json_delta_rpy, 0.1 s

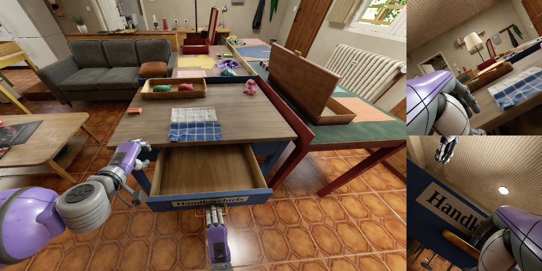R 328 -46 686, 84 0 -55, 55 0 84, 36, tips 15 22 124, 22 72 125, 4 72 125, -12 73 122. L 480 164 885, 54 -14 -83, -84 0 -55, 26, tips 15 -26 124, 21 -67 126, 4 -68 125, -13 -68 122. Base. Head -5 45. Camera 182 -7 1265, 70 -6 -71, -9 -100 0

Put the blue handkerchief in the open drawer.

{"right": {"position": {"x": -6.6, "y": 0.7, "z": 3.1}}}
